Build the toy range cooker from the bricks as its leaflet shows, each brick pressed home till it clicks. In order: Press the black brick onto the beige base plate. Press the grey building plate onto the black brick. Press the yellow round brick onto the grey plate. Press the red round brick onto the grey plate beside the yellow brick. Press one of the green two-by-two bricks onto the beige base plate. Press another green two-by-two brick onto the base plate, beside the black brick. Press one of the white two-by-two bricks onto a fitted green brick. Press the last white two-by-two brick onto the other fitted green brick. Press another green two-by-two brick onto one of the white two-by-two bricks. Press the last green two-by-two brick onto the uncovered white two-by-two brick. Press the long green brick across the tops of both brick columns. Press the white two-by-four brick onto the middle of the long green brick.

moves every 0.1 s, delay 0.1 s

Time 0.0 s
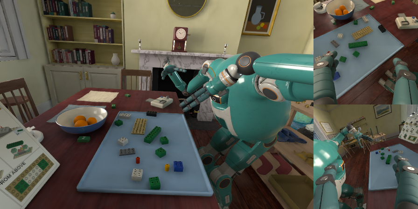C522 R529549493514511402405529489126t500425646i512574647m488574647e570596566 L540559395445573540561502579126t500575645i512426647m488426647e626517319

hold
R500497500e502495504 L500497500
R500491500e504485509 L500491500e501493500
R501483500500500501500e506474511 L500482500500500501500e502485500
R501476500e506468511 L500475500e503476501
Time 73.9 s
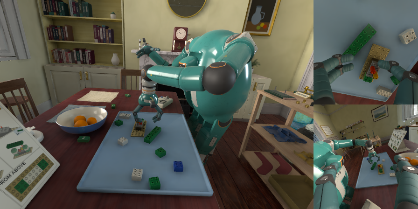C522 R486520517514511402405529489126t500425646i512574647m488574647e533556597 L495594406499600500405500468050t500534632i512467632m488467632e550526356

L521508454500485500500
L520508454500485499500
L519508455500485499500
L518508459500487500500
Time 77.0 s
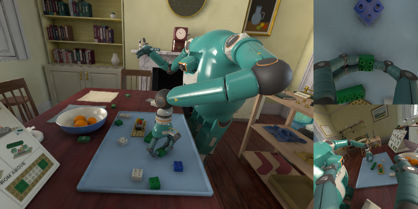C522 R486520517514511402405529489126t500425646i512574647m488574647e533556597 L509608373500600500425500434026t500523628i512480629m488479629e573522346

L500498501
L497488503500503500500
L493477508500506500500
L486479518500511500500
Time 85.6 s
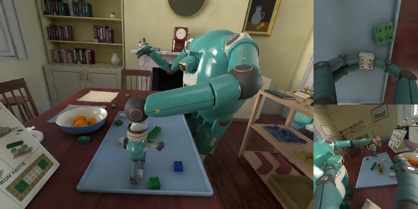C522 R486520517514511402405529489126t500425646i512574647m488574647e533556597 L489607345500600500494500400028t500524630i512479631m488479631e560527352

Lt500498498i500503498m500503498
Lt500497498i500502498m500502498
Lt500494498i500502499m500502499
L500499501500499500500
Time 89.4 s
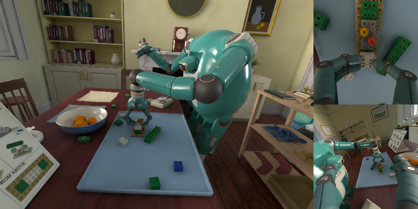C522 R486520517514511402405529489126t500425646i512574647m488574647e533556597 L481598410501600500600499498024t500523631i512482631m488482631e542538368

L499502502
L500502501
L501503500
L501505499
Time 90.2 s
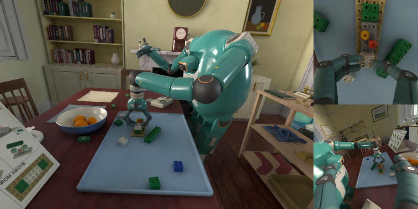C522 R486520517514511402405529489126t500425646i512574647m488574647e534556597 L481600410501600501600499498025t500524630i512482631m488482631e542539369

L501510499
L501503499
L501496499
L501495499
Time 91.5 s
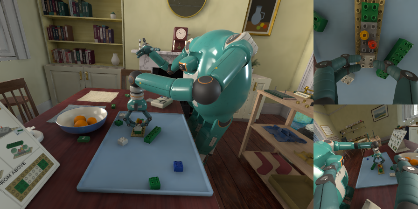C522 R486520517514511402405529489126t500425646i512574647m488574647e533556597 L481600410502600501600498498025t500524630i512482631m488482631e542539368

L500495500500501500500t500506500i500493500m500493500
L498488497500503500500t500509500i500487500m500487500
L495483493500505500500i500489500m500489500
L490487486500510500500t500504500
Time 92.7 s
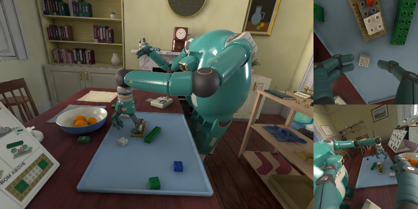C522 R486520517514511402405529489126t500425646i512574647m488574647e533556597 L469597392501600501588500452048t500534630i512468631m488468631e538532368

L495511492499508500500
L498509496
L499505499
L500502500
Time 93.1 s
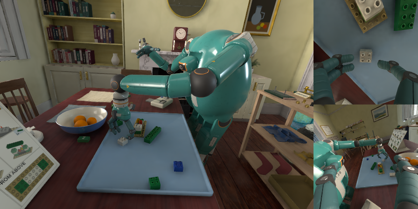C522 R486520517514511402405529489126t500425646i512574647m488574647e533556597 L467601389501600500582499443048t500534630i512468631m488468631e537533369

L500502500
hold
hold
hold
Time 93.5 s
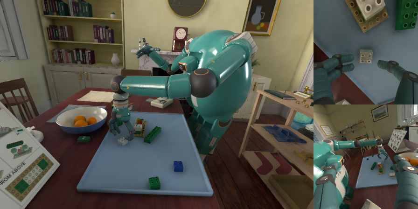C522 R486520517514511402405529489126t500425646i512574647m488574647e533556597 L466602389501600500582499443048t500534630i512468631m488468631e537533369

L500506501t500496500i500504500m500504500
L500511502t500495500i500505500m500505500
L500512501
L499509500500500501500t500495500i500505500m500505500
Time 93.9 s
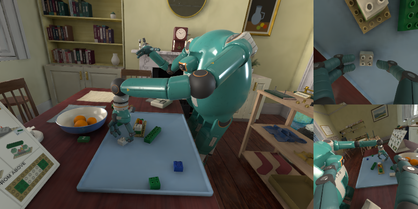C522 R486520517514511402405529489126t500425646i512574647m488574647e533556597 L466605390501600500583499444041t500530630i512472631m488472631e537535370

Lt500494500i500505500m500505500
L500502501i500505500m500505500
Li500505500m500505500
Li500505500m500505500
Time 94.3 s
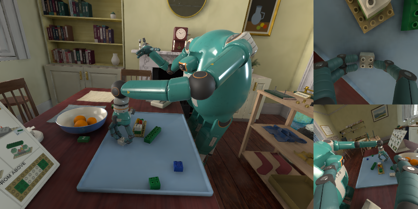C522 R486520517514511402405529489126t500425646i512574647m488574647e533556597 L466607390500600500582500443030t500524630i512477631m488477631e537536370

Lt500498500i500505500m500505500
Lt500497500i500505500m500505500
Lt500501499i500501499m500500499
Lt500498497i500503498m500502498
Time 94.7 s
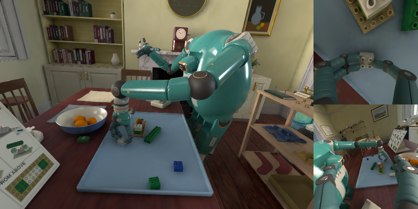C522 R486520517514511402405529489126t500425646i512574647m488574647e533556597 L466606390500600500582500443026t500524631i512480631m488481631e537536370

hold
L500498500t500496498i500503499m500503499
L501486501500499500500t500496499m500503500
L502473505500497500500t500495499i500503499m500504499
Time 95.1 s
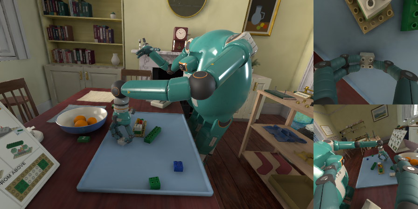C522 R486520517514511402405529489126t500425646i512574647m488574647e533556597 L467604390500600500583500444025t500523629i512481630m488481630e538535370

L505467519500492500500i500504499
L510470533500486499500t500494498i500505498m500505498e497490498
L514478543501483499500m500506498
L516486548501483499500t500493497i500506498
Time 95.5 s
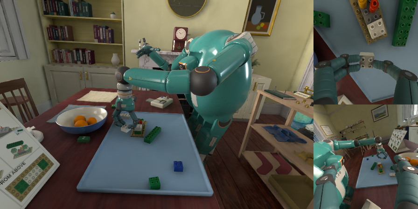C522 R486520517514511402405529489126t500425646i512574647m488574647e533556597 L470592402500600500591500459025t500523630i512481631m488481630e537531369

L517491551500483499500
L516492551500483499500t500491496i500507498m500507497
L515493549500483499500
L515497545500484499500t500490496i500508497m500508497
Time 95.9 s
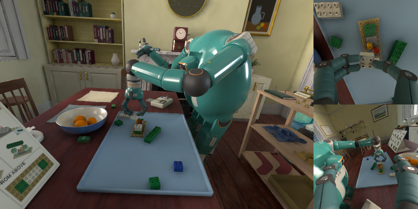C522 R486520517514511402405529489126t500425646i512574647m488574647e533556597 L476589421501600500598499480025t500523630i512481631m488481631e534534373

L512508535500487499500
L508517524500490499500t500489495i500509496m500509496
L504519512501494499500
L501516504t500488494m500510495
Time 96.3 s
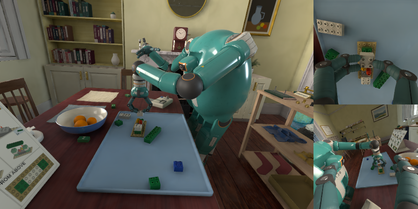C522 R486520517514511402405529489126t500425646i512574647m488574647e533556597 L481594435502600500600498498024t500523631i512482631m488481631e531540381

L500511500
L500506500t500487493i500510495m500511495
hold
L500502500t500486492i500511495m500512494
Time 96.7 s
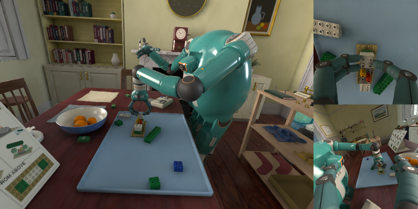C522 R486520517514511402405529489126t500425646i512574647m488574647e533556597 L481597435502600501600498498024t500523631i512482631m488482631e532542382

hold
hold
Lt500484491i500512494m500513493
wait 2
L500501498t500483490i500513494m500514493
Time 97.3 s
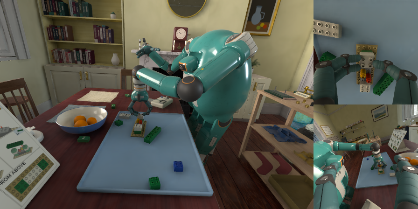C522 R486520517514511402405529489126t500425646i512574647m488574647e533556597 L481597435502600501600498498024t500523631i512482631m488482631e532542382

L501503496
L501504497
L500503499t500481489i500514493m500515492
L500502500
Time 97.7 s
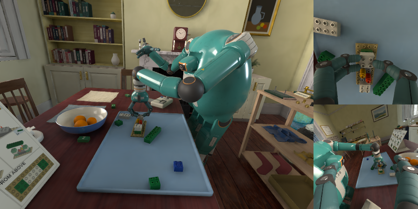C522 R486520517514511402405529489126t500425646i512574647m488574647e533556597 L481598434502600501600498498024t500523631i512482631m488482631e532542381

L500503500
L501505500
L501508500
L501512500t500481488i500515492m500516491
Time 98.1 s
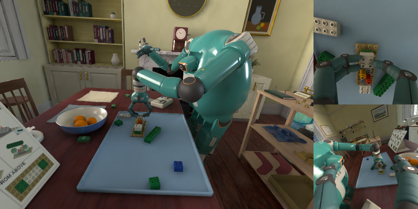C522 R486520517514511402405529489126t500425646i512574647m488574647e533556597 L481599434502600501600498498025t500523630i512481631m488481631e532543381

L501515499
L501514499
L501510499m500515493
L502503499
L501496499
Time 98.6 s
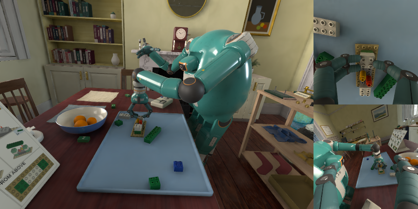C522 R486520517514511402405529489126t500425646i512574647m488574647e534556597 L481600434502600501600498498025t500524630i512482630m488482630e533543381

L501494500
L500495500
hold
hold
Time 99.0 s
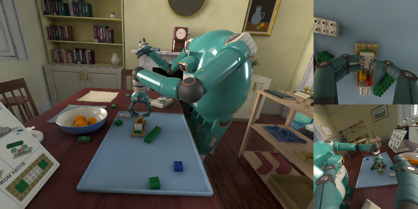C522 R486520517514511402405529489126t500425646i512574647m488574647e533556597 L481599434502600501600498498024t500524630i512482631m488482630e533543381

hold
L500503500t500489495i500508497m500508497
L500505500t500500499i500501500m500501500
Lt500502500i500499500m500499500
L500500500t500503500i500497500m500497500
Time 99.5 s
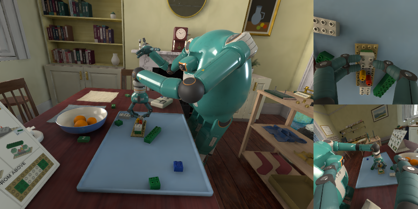C522 R486520517514511402405529489126t500425646i512574647m488574647e533556597 L481600434502600501600498498025t500524630i512482631m488482631e533543381

L501498500t500505500i500495500m500495500
L500496500t500509500i500489500m500489500
L498489500500504500500t500509500i500488500m500488500
L495484500500508500500t500506501e492487499
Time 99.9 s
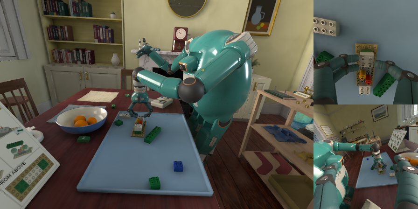C522 R486520517514511402405529489126t500425646i512574647m488574647e533556597 L481599434502600501600498498038t500530630i512475631m488475631e532542381

L493487499500513500500
L492493499500517499500t500500499
L492497499500519500500t500499499
L491498500500519500500
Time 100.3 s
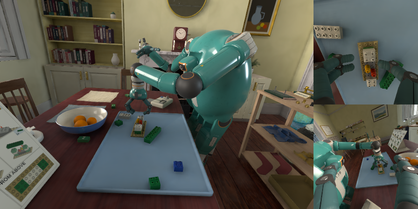C522 R486520517514511402405529489126t500425646i512574647m488574647e533556597 L478594434503600500597497477049t500534630i512468631m488468631e529537381

L491499499500519500500
L491500499500520500500
L491501499500520500500
L491501499500519500500
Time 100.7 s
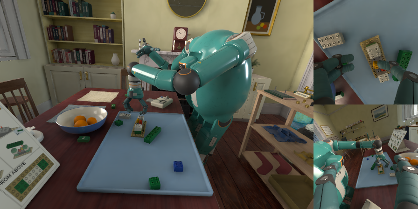C522 R486520517514511402405529489126t500425646i512574647m488574647e533556597 L474593433503600499586497450049t500534630i512468631m488468631e527535383

L491501499500519500500
L491502499500519500500
L491501499501520500500
L491502499501520500500
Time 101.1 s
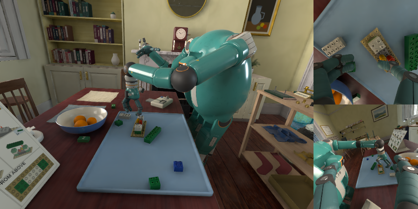C522 R486520517514511402405529489126t500425646i512574647m488574647e533556597 L470594433503600499569497427048t500534630i512468631m488468631e525533384

L491502499500519501500
L491502499500519501500
L491502499500519500500
L491502499500519500500
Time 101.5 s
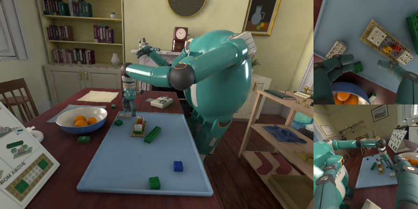C522 R486520517514511402405529489126t500425646i512574647m488574647e533556597 L467595432502600499545498411048t500534630i512468631m488468631e523532386

L491502499500520500500
L491502499500520500500
L492502499500519500500
L492502499500519500500
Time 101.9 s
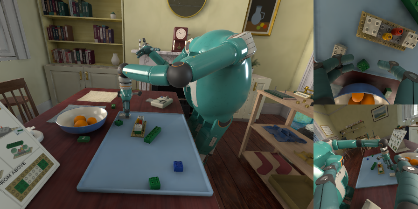C522 R486520517514511402405529489126t500425646i512574647m488574647e533556597 L463595432502600499517498401048t500534630i512468631m488468631e521530389

L491502499501519500500
L491502499501520500500
L491503499500520501500
L491503499500519501500
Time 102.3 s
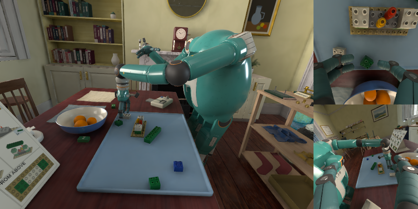C522 R486520517514511402405529489126t500425646i512574647m488574647e533556597 L459596431501600499488500401048t500534630i512468631m488468631e520529391

L491503498500519500500
L492503499500519500500
L492504500500520500500
L492505499501519501500
